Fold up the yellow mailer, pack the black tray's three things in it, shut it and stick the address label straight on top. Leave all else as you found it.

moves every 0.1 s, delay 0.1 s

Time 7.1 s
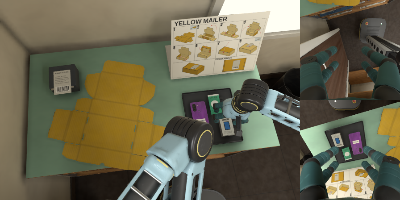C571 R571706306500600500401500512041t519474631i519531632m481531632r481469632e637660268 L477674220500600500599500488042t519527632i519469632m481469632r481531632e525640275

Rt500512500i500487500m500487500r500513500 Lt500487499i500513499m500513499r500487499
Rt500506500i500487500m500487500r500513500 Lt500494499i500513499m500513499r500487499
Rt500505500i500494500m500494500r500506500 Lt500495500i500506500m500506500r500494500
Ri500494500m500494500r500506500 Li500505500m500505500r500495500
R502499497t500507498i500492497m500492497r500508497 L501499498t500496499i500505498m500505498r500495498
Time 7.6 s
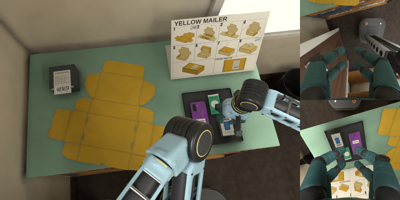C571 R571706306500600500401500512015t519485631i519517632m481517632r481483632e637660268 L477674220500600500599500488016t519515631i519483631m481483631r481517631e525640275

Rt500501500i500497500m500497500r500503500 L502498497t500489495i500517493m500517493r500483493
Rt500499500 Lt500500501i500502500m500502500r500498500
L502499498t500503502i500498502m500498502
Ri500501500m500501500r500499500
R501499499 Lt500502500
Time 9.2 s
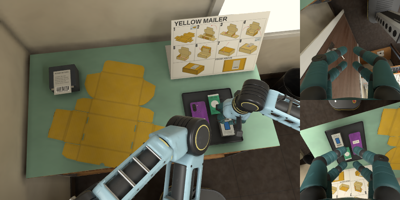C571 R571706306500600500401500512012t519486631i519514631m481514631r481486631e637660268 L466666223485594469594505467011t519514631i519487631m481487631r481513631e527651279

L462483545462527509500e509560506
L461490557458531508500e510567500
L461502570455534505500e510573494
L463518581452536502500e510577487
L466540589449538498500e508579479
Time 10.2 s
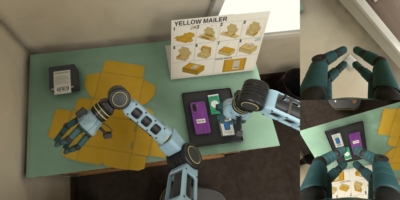C571 R571706306500600500401500512012t519486631i519514631m481514631r481486631e637660268 L436691284420514442528423442011t519514631i519486631m481486631r481513631e532708269

L497531624448567511500e503528471
L516510625453567516500e502519479
L531500614455563521500e500516482
L538494593456557527500e497515482
L541490570457550534500e494515483
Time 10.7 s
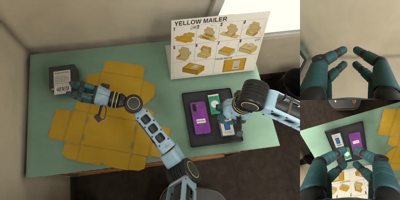C571 R571706306500600500401500512012t519486631i519514631m481514631r481486631e637660268 L438702338409482537520402500011t519514631i519486631m481486631r481513631e532722255

L545489550459546540500
L550493535461543544500e491514483
L556501522464541546500e489513483
L560509510467540548500e488513483
L563516500470540548500e487512484
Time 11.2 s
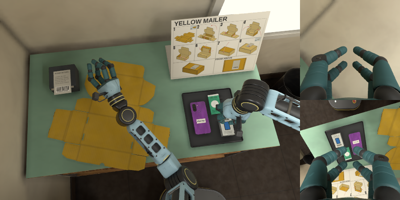C571 R571706306500600500401500512012t519486631i519514631m481514631r481486631e637660268 L460701355463480590577440518011t519514631i519486631m481486631r481513631e530727249

L564524492473540547500e485511487
L564532493474543545500e479507493
L561542504473545540500e465501506
L548547518472542533500
L530548523472535525500
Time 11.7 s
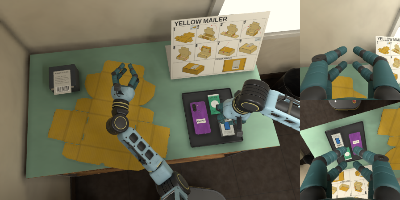C571 R571705306500600500401500512012t519486631i519514631m481514631r481486631e637660268 L486716357524513596597496476011t519514631i519486631m481486631r481513631e521730247

L511546520472527520500
L497544511472520517500
L486540501474515515500e455477519
L480535494476510513500e460478515
L476531489478507511500e466480511
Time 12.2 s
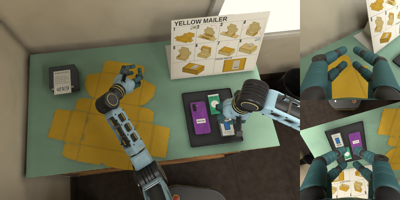C571 R571706306500600500401500512012t519486631i519514631m481514631r481486631e637660268 L487736361542554573586503449011t519514631i519486631m481486631r481513631e502722256

L476526488481505510500e472481510
L477521487484504508500
L481514488488503506500
L487509490491501504500
L493504494
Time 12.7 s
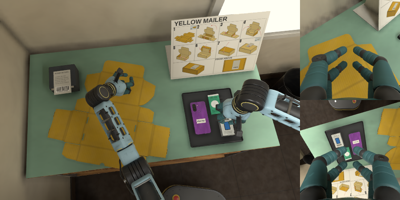C571 R571706306500600500401500512012t519486631i519514631m481514631r481486631e637660268 L477746356539573557582500443011t519514631i519486631m481486631r481513631e493716258

hold
hold
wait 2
R501502499501501500500
R500507499502505500500
R499515500503511500500e498514502
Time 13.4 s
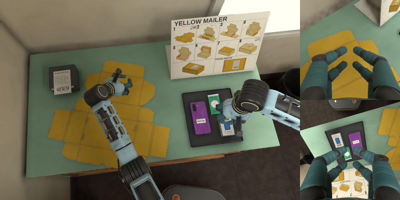C571 R571706306500600500401500512012t519486631i519514631m481514631r481486631e637660268 L477746356538574555583500444011t519514631i519486631m481486631r481513631e492715259

R497524500505518500500e497525503
R495532501507525501500e498537503
R493538501510532502500e496546501
R490541501512540505500e498553497
R488542501514547509500e496560493
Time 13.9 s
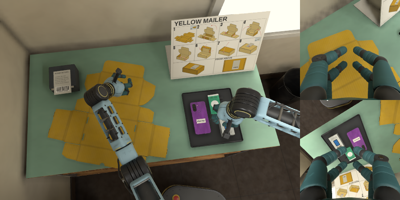C571 R569716307501600507407498538012t519486631i519514631m481514631r481486631e637670269 L477747356538574555583500444011t519514631i519486631m481486631r481513631e492716259

R487542500515554514500e496565487
R488539500516560520500e496569481
R490535500516566525500e496571473
R496529501516570529500e495570466
R503524501515574532500e494567459
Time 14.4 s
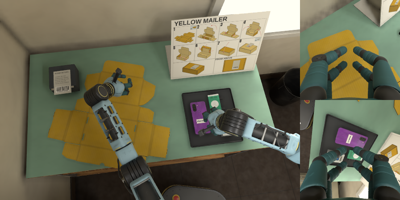C571 R564733308495596529463472588012t519486631i519514631m481514631r481486631e636697263 L477747356538574555583500444011t519514631i519486631m481486631r481513631e492716259

R513520501515576534500e493563454
R522517499514576535500e493557449
R531514497514575535500e493550447
R538512495514571533500e493541447
R543511493514566529500e493534450
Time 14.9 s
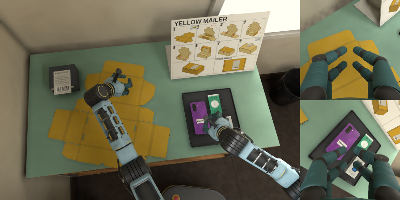C571 R569741309496585553571465561012t519486631i519514631m481514631r481486631e633722245 L477746356538574555583500444011t519514631i519486631m481486631r481513631e492716259

R544510491513558524500e493526454
R541509489512550520500e494520460
R535507489510540515500e495514468
R527505491508529510500e496509477
R518503494505518505500
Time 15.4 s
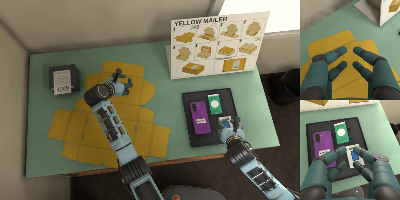C571 R586745306515577563599494484012t519486631i519514631m481514631r481486631e631733226 L477746356538574555583500444011t519514631i519486631m481486631r481513631e492715259

R510501496503509502500
hold
hold
hold
hold
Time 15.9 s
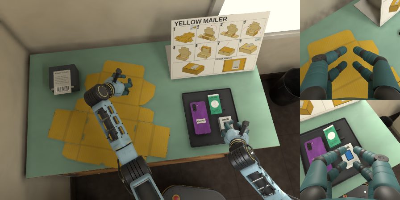C571 R590746305521575563595500468012t519486631i519514631m481514631r481486631e631735222 L477746356538574555583500444011t519514631i519486631m481486631r481513631e492715259

B502505507
B505515521
B509527539
R495500501 B513537553
B515543561
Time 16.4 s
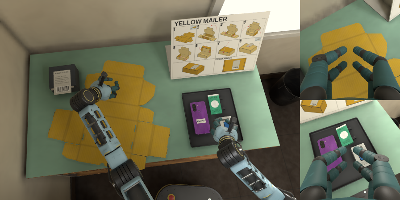C571 R575746309516575565597500476012t519486631i519514631m481514631r481486631e623735228 L457746351533575558587500451011t519514631i519486631m481486631r481513631e483715256

B514543561
B512538555
B509529542
B506516524
hold
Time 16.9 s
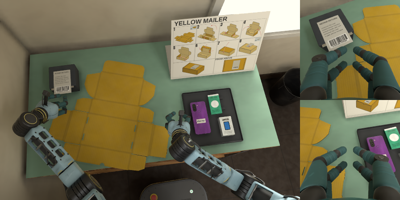C571 R530746315504574567600499496012t519486631i519514631m481514631r481486631e592735246 L406747333522574564595499468011t519514631i519486631m481486631r481513631e449716243

hold
hold
hold
hold
hold
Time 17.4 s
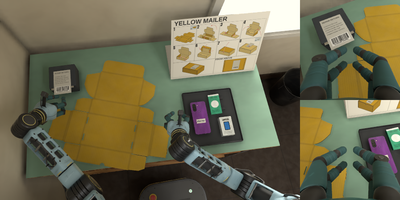C571 R531746315503575567600500496012t519486631i519514631m481514631r481486631e592735247 L408746333521574563595500468011t519514631i519486631m481486631r481513631e449715244

hold
hold
hold
hold
hold
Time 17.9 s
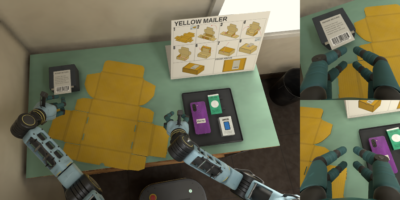C571 R531746315503575567600500496012t519486631i519514631m481514631r481486631e592735247 L408746333521574563595500468011t519514631i519486631m481486631r481513631e449715244

R492506497 L500509499
R482513495 L500520499
R469525495 L500535499500499500500
R461534496500499500500e479494505 L500543500
R465540500e485493512 L501543504
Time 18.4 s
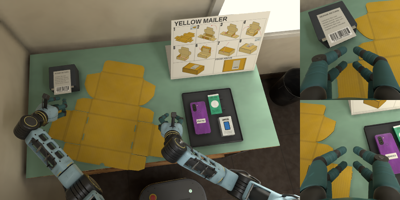C571 R524751314504575567600499495012t519486631i519514631m481514631r481486631e589734246 L407754333521574563595499469011t519514631i519486631m481486631r481513631e449716244

R476542504e493493516 L503536510
R489538511e499494514 L505528514
R498532516e501495512 L506521514
R499523515e500495511 L507514509
R497516510500499501500e498495510 L509509502
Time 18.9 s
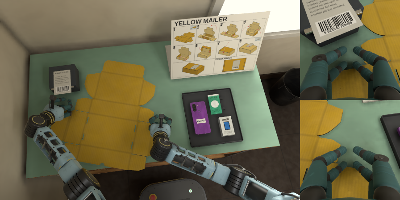C571 R516767318504574567600499496012t519486631i519514631m481514631r481486631e584731251 L408768338521574564595499469011t519514631i519486631m481486631r481513631e448711248

R493508501e497495508 L509505495
R492505495e496496505 L510505490
R494505494499499501500e498500500 L507506488499499500500
R497506493499498501500m500497500e501503495 L505506487
R501506493499497501500m500495500r500498501e505506491 L504506483499497499500m500504499
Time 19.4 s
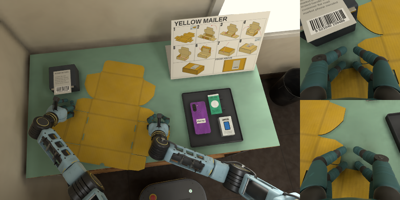C571 R513769318502574567600499498012t519486631i519514631m481517631r481487631e583730254 L411769336519574564595502470011t519514631i519486631m481483632r481513631e451716245

R503506492499496501500e508507489 L504505477499496498500
R505506491499495501500m500495500 L505505470499495498500m500504499r500502501
R507506489499494501500 L505505464499494499500
R509506487499492500500m500497500 L506505457499492499500r500504502
R510506485499491500500m500499500 L508505451499491499500r500505502
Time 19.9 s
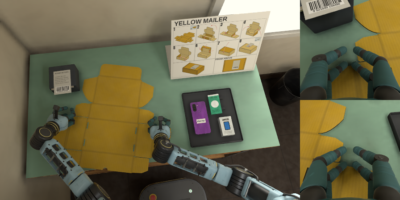C571 R515769315496574567600501505012t519486631i519514631m481511631r481486631e588733250 L412769324515574566597501478011t519514631i519486631m481488630r481510630e457727234

R510506484499490499500m500501500 L509505447499490499500r500507503
R510505484500490499500m500503501 L509505446499490499500m500499501r500508503
R509505484500491499500m500504501 L509505450499491499500r500508503
R508505486500491499500m500505501 L508505454499492500500m500498501r500509503
R506505488499493499500m500505501 L508505461499493500500r500509503
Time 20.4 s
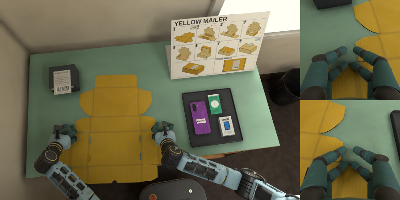C571 R518769309487574566598501519012t519486631i519514631m481511630r481487630e597735248 L414769304505574567600500491011t519514631i519486631m481487631r481511630e468735217

R505505490499494499500m500505502r500497502 L506505468499494500500r500510503
R504505492499495499500m500505502 L505505476499496499500
R503505493m500505502r500496502 L504505482499497499500m500499500
Rm500506502 L503505488r500510503
Rr500495502 Lm500499500
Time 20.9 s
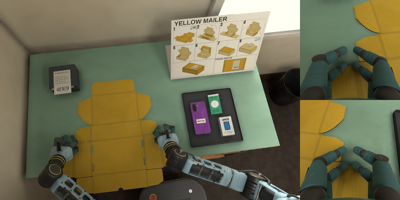C571 R519769306483574565597501525012t519486631i519514631m481512631r481488631e600735247 L416769295501574567600500498011t519514631i519486631m481486631r481513631e474737210

hold
Rm500506502r500494502 Lr500510503
Lm500499501
Rm500507502 Lr500511503
R502500500r500493502 L500500499t500512500i500488499m500485500r500525501
R503489504 L497491504t500514500i500486500m500480500r500530501
R502481513500498499500m500507502r500492502e501496513 L501481504500502500500m500479499r500531500
R500476524501494499500m500501500 L513472500502507500500i500493500m500491499r500526499
